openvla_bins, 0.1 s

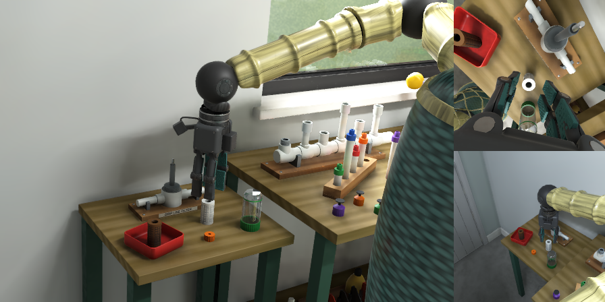R -39 75 1337, -8 93 36, 38 -31 87, 47. Camera 646, 7 -93 -36

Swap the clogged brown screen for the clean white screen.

129 130 129 128 128 128 107
